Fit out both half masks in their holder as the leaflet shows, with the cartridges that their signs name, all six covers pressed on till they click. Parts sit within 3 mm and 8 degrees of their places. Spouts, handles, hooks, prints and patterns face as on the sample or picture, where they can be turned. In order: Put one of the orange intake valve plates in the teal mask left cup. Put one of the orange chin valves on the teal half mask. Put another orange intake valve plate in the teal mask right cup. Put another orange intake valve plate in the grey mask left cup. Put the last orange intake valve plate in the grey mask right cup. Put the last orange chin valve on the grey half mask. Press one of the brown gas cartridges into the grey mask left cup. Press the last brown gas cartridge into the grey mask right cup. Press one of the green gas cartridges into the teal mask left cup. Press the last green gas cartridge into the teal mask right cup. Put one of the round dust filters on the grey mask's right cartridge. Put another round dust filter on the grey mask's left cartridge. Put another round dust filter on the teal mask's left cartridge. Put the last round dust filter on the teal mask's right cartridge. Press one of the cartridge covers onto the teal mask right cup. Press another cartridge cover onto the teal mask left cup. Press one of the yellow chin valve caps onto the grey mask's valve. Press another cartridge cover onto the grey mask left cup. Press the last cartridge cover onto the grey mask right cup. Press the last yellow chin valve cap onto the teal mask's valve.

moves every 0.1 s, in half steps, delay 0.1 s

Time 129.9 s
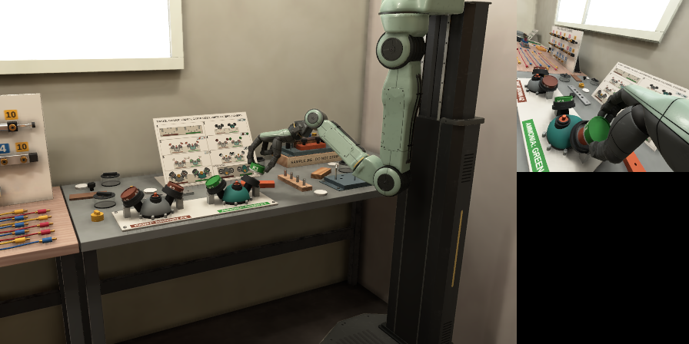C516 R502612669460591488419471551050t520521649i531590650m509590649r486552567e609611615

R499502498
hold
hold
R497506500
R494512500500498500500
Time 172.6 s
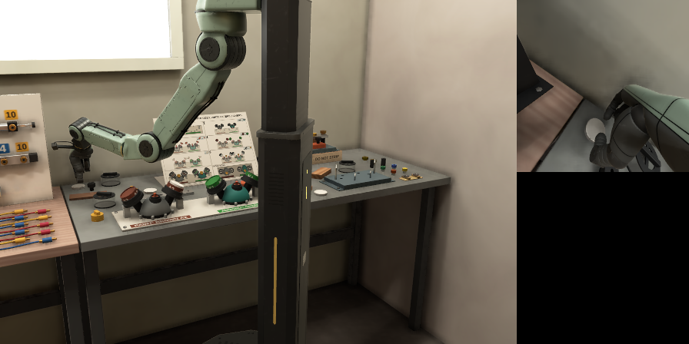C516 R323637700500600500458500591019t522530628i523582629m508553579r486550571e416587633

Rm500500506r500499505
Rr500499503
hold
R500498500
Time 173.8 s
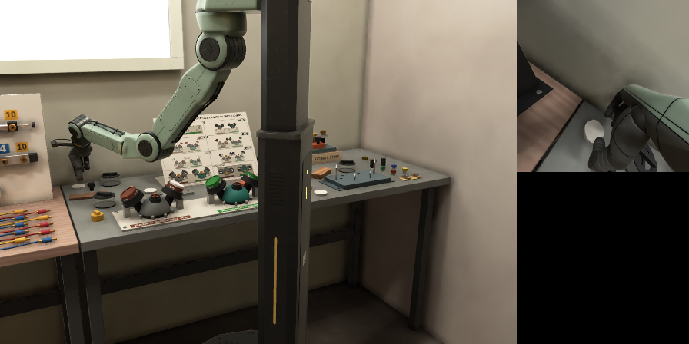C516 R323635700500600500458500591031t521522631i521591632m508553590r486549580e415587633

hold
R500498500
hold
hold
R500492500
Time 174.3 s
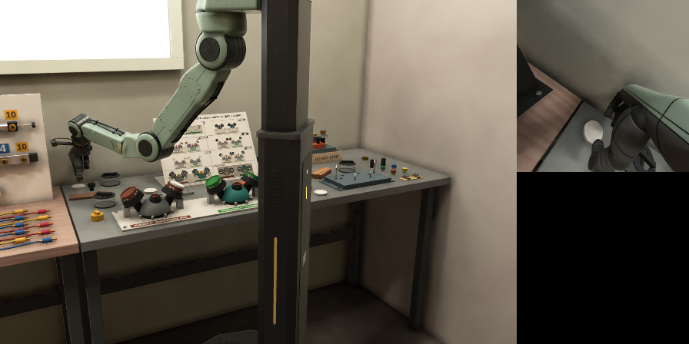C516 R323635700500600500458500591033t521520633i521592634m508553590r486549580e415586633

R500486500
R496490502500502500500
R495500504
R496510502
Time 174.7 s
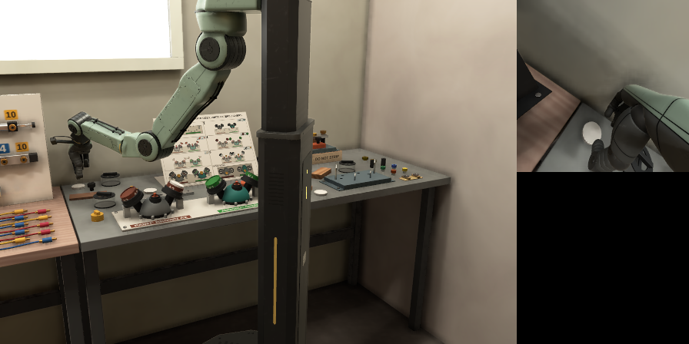C516 R323633700500600500459500591033t521520633i521592634m508553590r486549580e415586633

R499516502
hold
R500502500
hold
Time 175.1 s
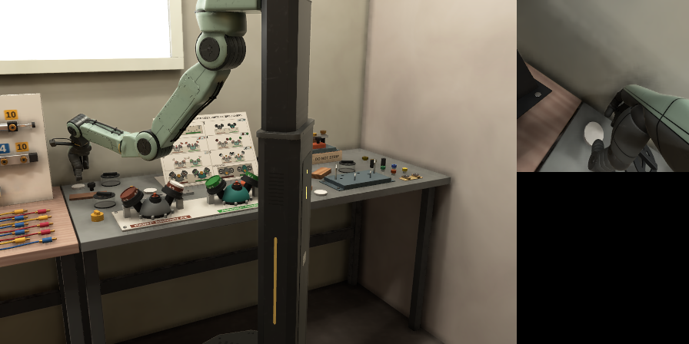C516 R322635700500600500459500591033t521520633i521592634m508553590r486549580e414585634

hold
R502512501t499498503i499502503
R503524500
R503532500t499499502
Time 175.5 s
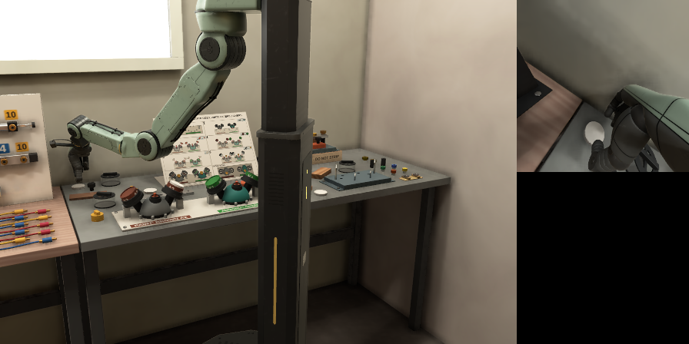C516 R322637700500600500459500591035t521519634i521593636m508553590r486549580e414586634

R502532501
R502526501
R500518500t501503495i501498497
R498512499t502505493i502495493
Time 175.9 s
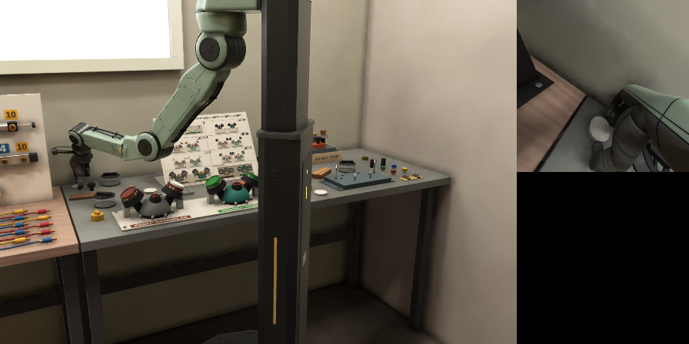C516 R323643701500600500459500591036t520519635i520594637m508553590r486549580e415586634

R498510499i501495494
R500508500t501504498i501496497
R500506500t500501501i500499500
R501506498t499499502m500500499r500500499
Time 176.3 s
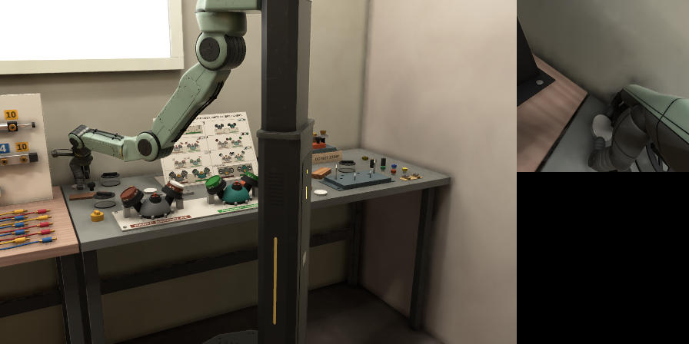C516 R323645701500600500459500591028t522523629i522589630m508553590r486549580e415586634

R501506498m500500498
Rr500500498
hold
hold
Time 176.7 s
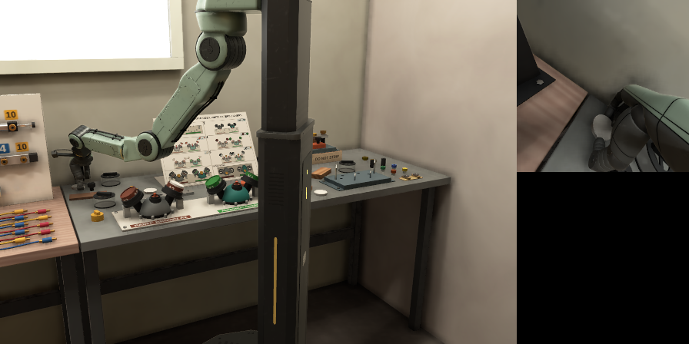C516 R323645700500600500459500591029t521523630i522589631m508553588r486549578e415586633

hold
R500502500
R500498500
R500492500
R500486500m500500499
R500478500t501501498
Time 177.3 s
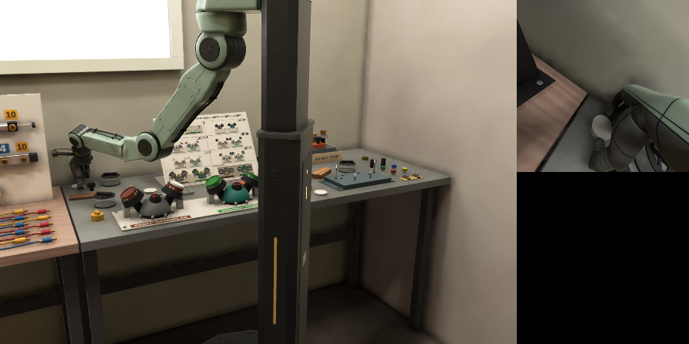C516 R323644700500600500459500591030t521522631i522589631m508553588r486549578e415586633

R500470500
R500466500i500499499
R500468500
R500480500
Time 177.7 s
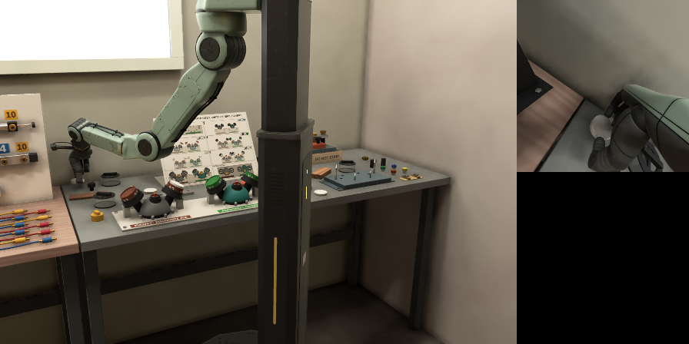C516 R323638700500600500459500591029t522523629i522588630m508553587r486549578e415586633

hold
R502500501500500497500
hold
R500500500
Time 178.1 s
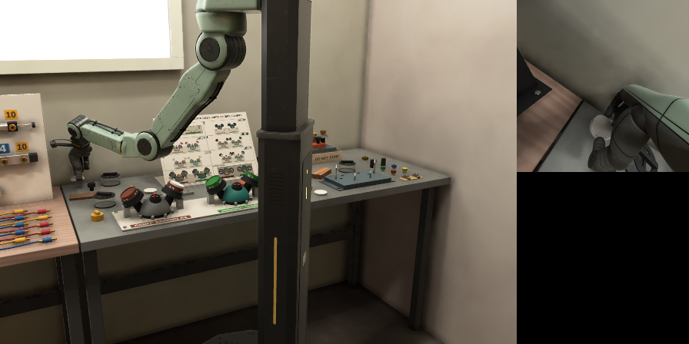C516 R323636701501600500459500591029t522523629i522588630m508553587r486549578e414586634

R501498498
R504492495
R510482490500498500500
R523474477501496498500
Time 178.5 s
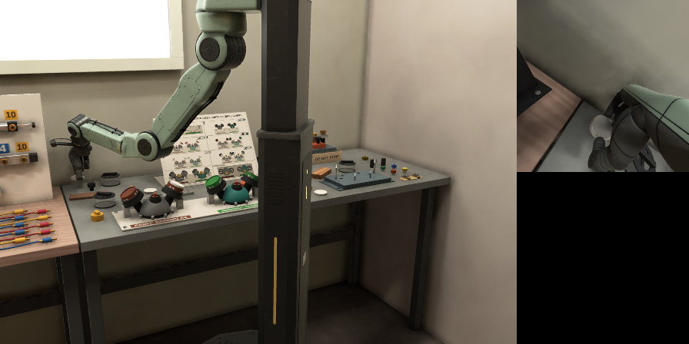C516 R323635700501600500459500591029t522523629i522588630m508553587r486549578e415586633

R535468464502496494500
R547464448503492490500
R553462437504488488500
R549470437503488487500
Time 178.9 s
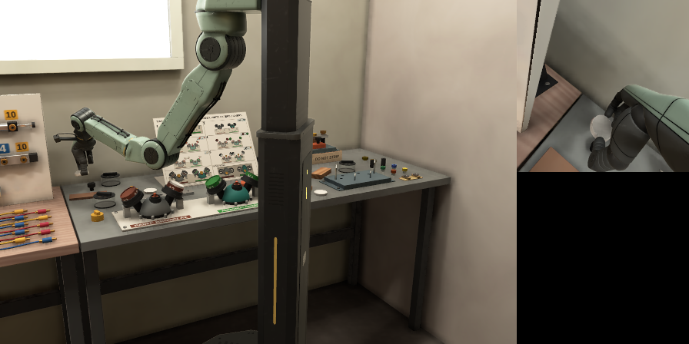C516 R332627691505600503454500589029t522523629i522588630m508553587r486549578e420592629

R535480444501490488500
R509488456501492488500
R480492470502494491500
R457490484500494493500
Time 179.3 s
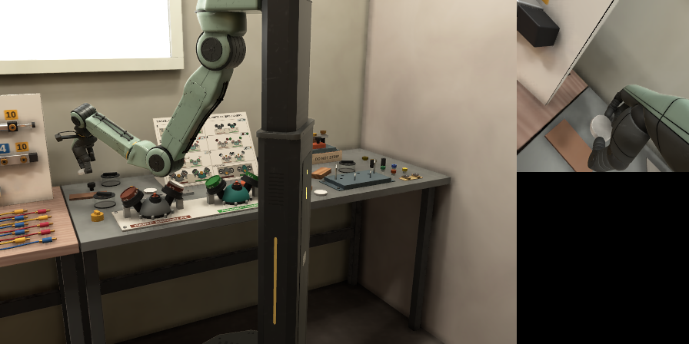C516 R338623680512599506448502585029t522523629i522588630m508553587r486549578e425596622

R445488496499496494500
R455484503500498497500
R472484504
R487490500
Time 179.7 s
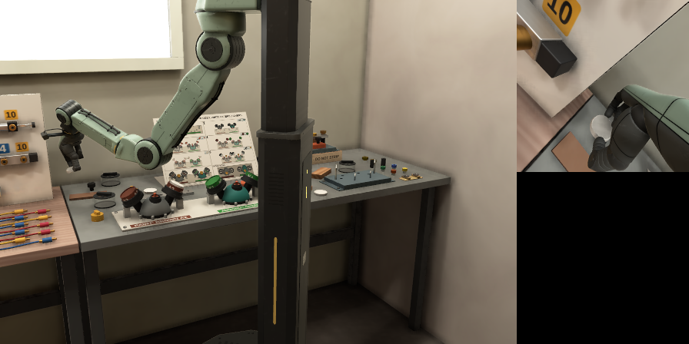C516 R328620679516599506446503584029t522523629i522588630m508553587r486549578e416590624

R498496499
hold
hold
hold
R500490500e500490500
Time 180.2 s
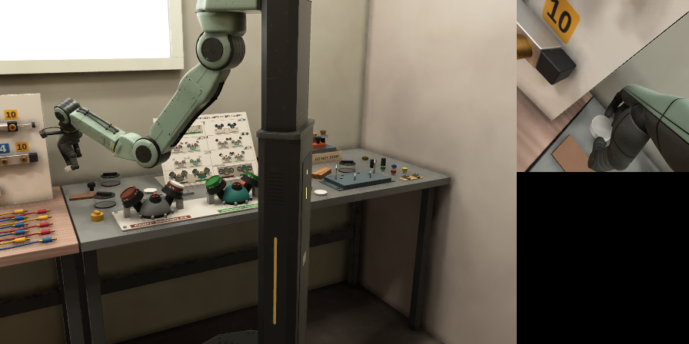C516 R327619679515599506446503584029t522523629i522588630m508553587r486549578e414589624

R500474500e500474500
R500458500e500462500
R500450500e497458500
R500452500e497458500
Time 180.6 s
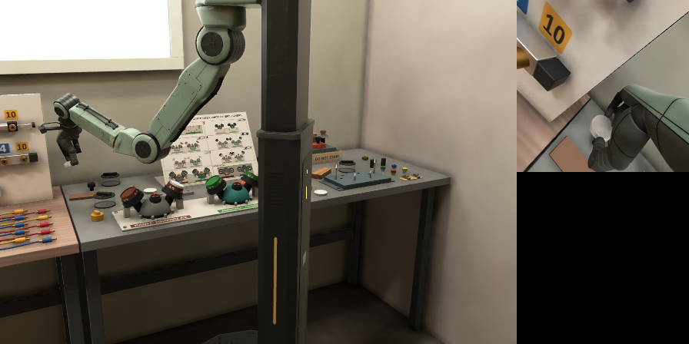C516 R327614679515599506446503584029t522523629i522588630m508553587r486549578e414584624

R500460500e500460500
R500462500e500460500
R500464500e501460498
R500474500e504464498
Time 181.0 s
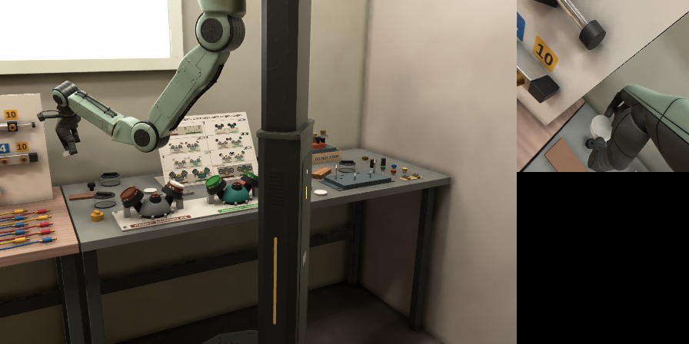C516 R327604679515599506446503584029t522523629i522588630m508553587r486549578e414575624

hold
hold
hold
R500498500
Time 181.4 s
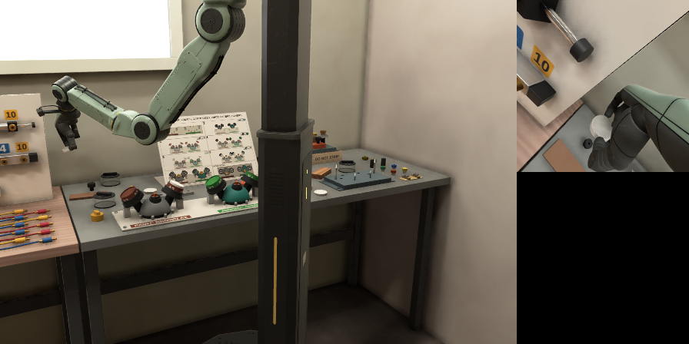C516 R327601679515599506446503584029t522523629i522588630m508553587r486549578e414570624

hold
B499500500
B492500502
B481500504
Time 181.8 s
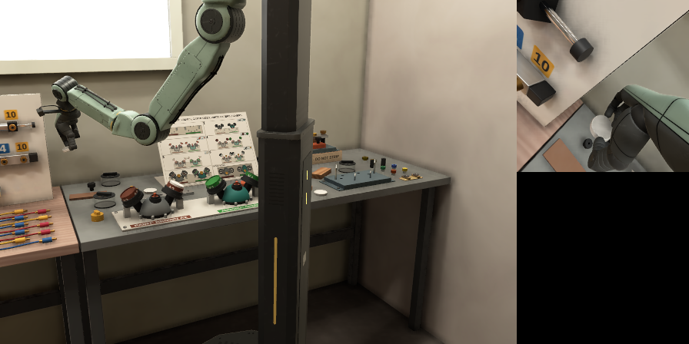C516 R327601679515599506446503584029t522523629i522588630m508553587r486549578e415570624

B469500506
B459500508
B452500510
B447499511
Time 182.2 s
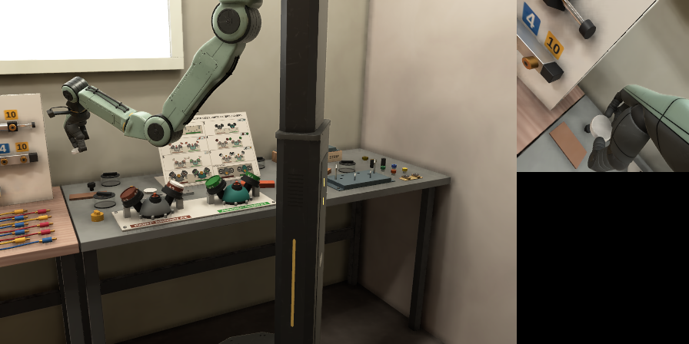C516 R340600672515599506444503583029t522523629i522588630m508553587r486549578e426570619

B445499512
B446499510
B451500509
B456500508
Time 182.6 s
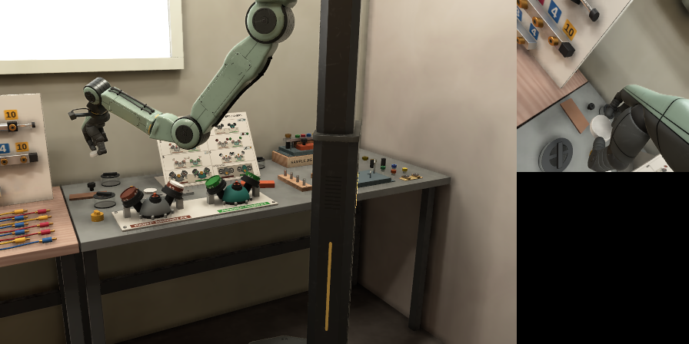C516 R361600660515599507441503581029t522523629i522588630m508553587r486549578e448570610

B465500508
B475500506
B487500503
hold
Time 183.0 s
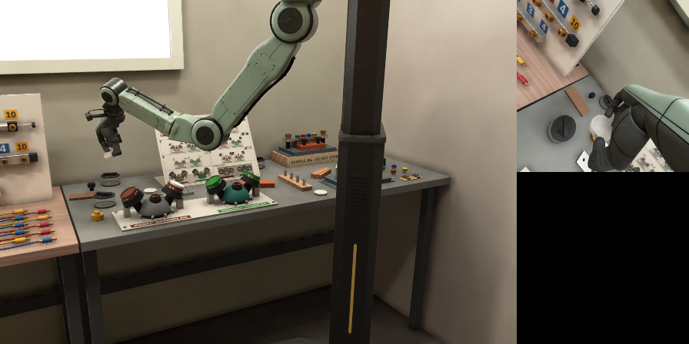C516 R374600653514599507440503580029t522523629i522588630m508553587r486549578e464570605

hold
hold
hold
hold
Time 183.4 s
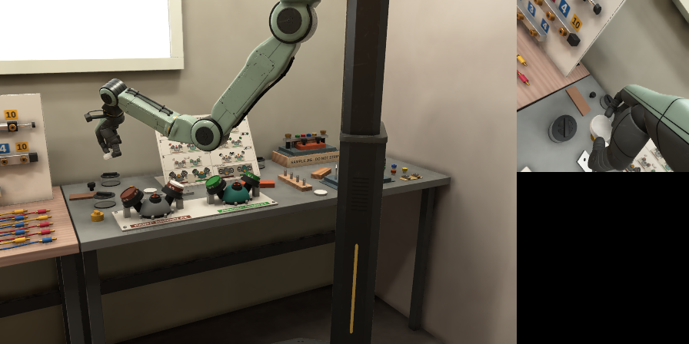C516 R373601653515599507440503580029t522523629i522588630m508553587r486549578e464570605

hold
hold
hold
R501494493
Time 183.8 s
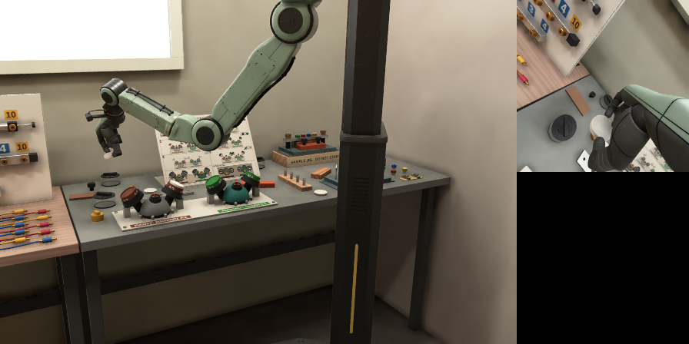C516 R373600653515599507440503580029t522523629i522588630m508553587r486549578e464570605

R508490483
R515498465501496496500
R521512449504492490500
R524520441505488483500
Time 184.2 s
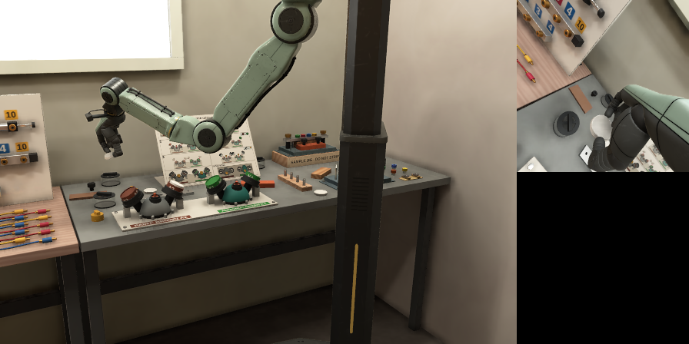C516 R375600648517598508438504578029t522523629i522588630m508553587r486549578e465572603

R527526433504482477500
R527528430503480476500
R529528432504482474500
R530530430504482474500
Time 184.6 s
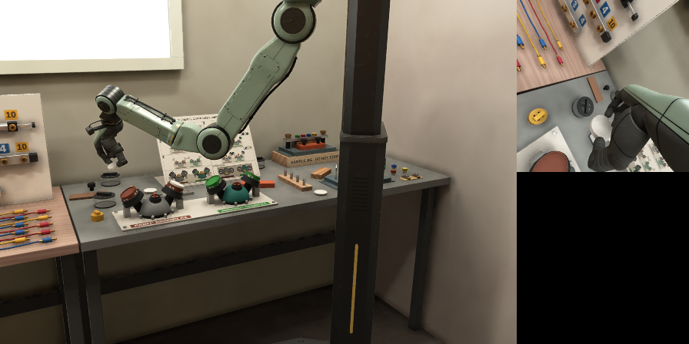C516 R382605633531594515430512570029t522523629i522588630m508553587r486549578e469575596

R529530432503482476500
R528530442500486482500
R529532453499492486500
R523528472
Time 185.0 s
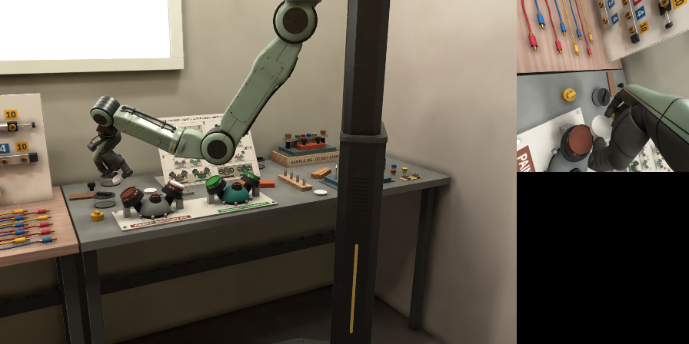C516 R389612619543587522424522561029t522523629i522588630m508553587r486549578e471577589

R515522489
R507512498
hold
R500500500500500500500
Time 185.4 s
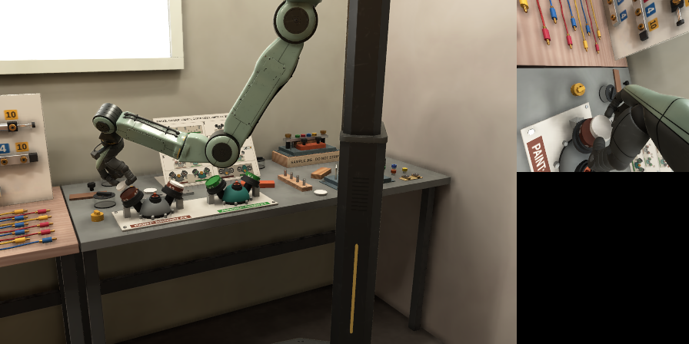C516 R392616617545587522424524561029t522523629i522588630m508553587r486549578e474579588

hold
R501500501
R506506503
R510512504
R512516505
R510518504
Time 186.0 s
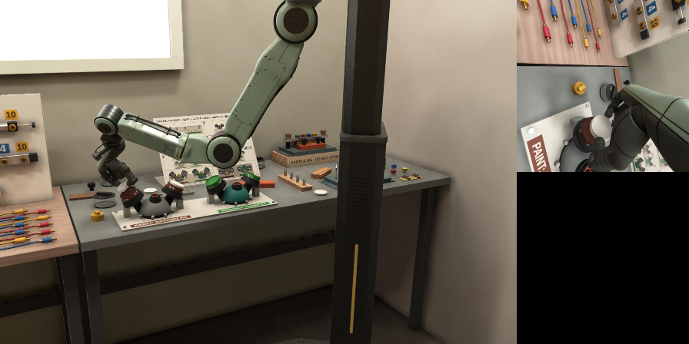C516 R393617617545587522424524561029t522523629i522588630m508553587r486549578e476580588

R507514504
R503508503
R501504501
Rt500500501i500501500
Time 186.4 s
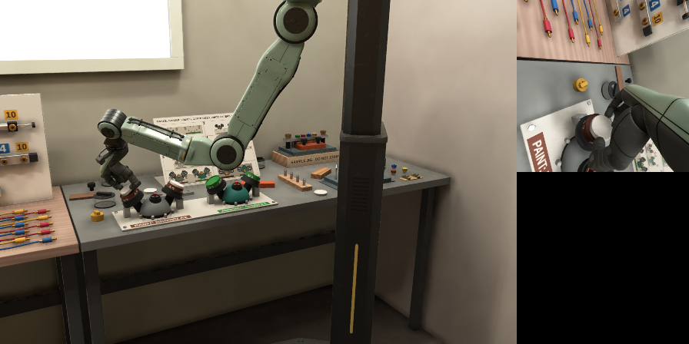C516 R395620618545587522424524561029t522523629i522588630m508553587r486549578e478581588

Rt499499502
Rt498499502i500501501
Rt499498503i499501502
Rt498498504i499502504
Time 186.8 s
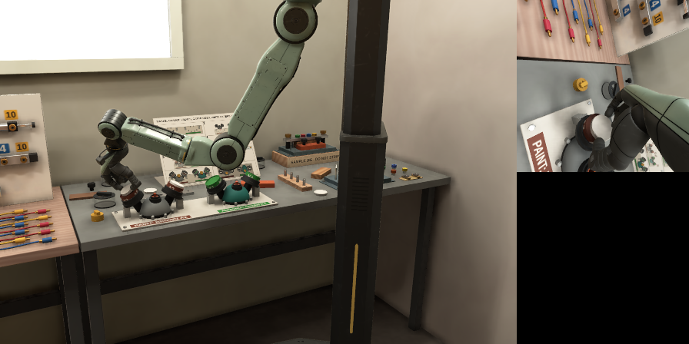C516 R395621618545587522424524561030t521522631i522590630m508553587r486549578e478581588

Ri499503504
Rt500499501i499502503m500500501r500500501
Rm500500502
Rt500499500r500500502
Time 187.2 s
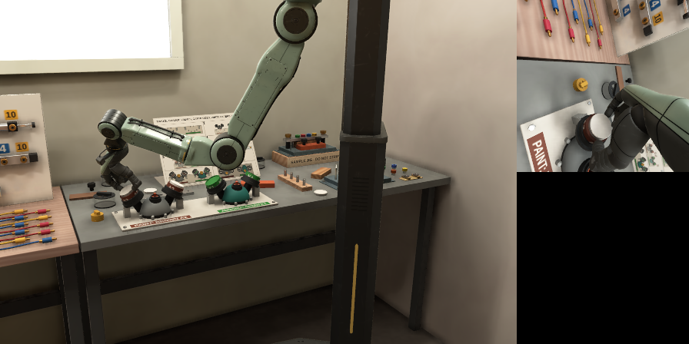C516 R395621618545587522424524561034t520520634i521593635m508553587r486549578e478581588

Rt500499500
hold
hold
R499496499
R496490499
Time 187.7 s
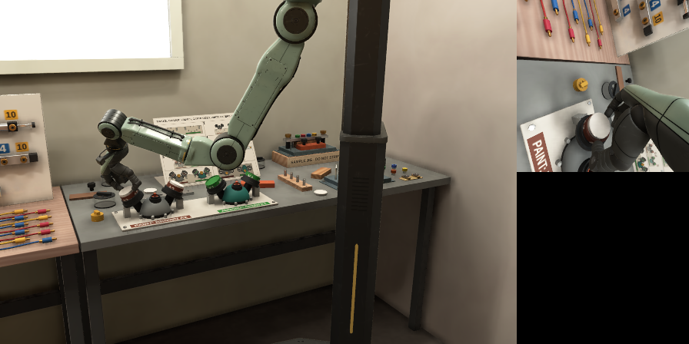C516 R395620618545587522424524561035t520519634i521593635m508553589r486548580e478581588

R493486496m500500501
R490482493
R488480495
R493486496
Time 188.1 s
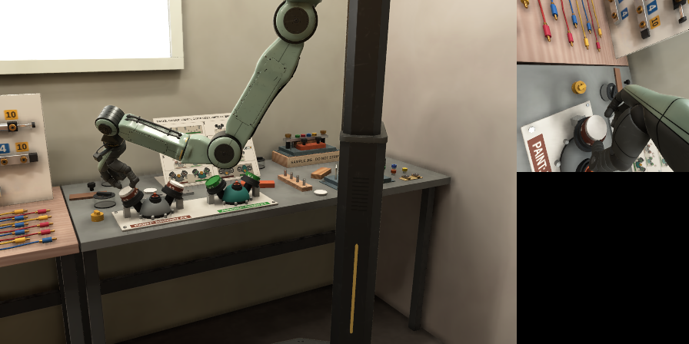C516 R393617617545587522424524561035t520519634i521593635m508553590r486548580e476580588

hold
hold
hold
R498492511t500501498i500499498
R496482523
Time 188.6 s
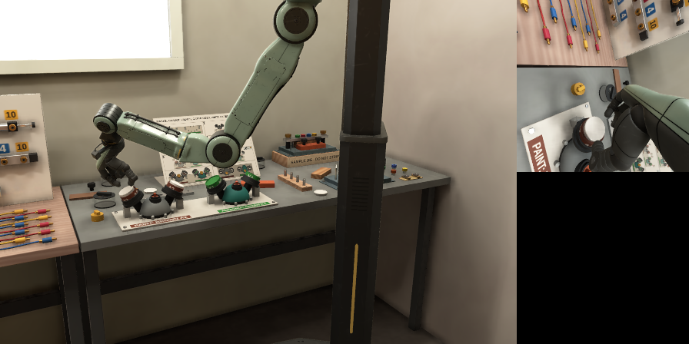C516 R393616617545587522424524561035t520519634i521593635m508553590r486549580e475579588

R497478545497496503500i500500499
R501480571495494506500
R507484592489490509500
R510486603485486516500t501500500
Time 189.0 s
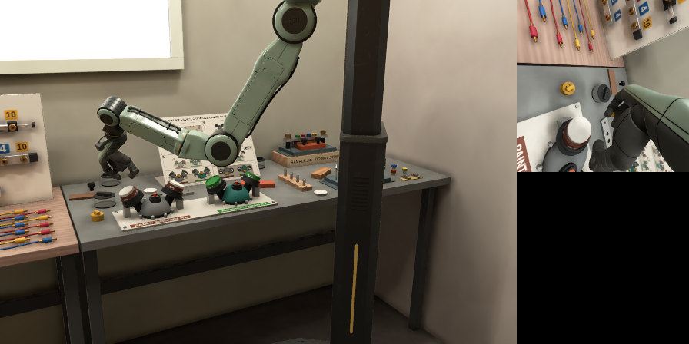C516 R392612627543588521423523559033t520520632i521592634m508553590r486548580e475579592

R511490604483484519500
R511498601483484519500
R513508600484482521500
R511520599486482522500
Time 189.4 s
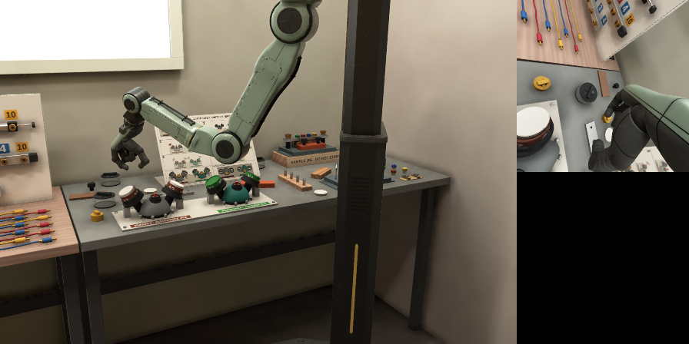C516 R394610649529595513414520546033t521520632i521592634m508553590r486549580e480580604

R511534593486484522500
R511546590488484522500
R510556584490482520500
R509564577490484520500
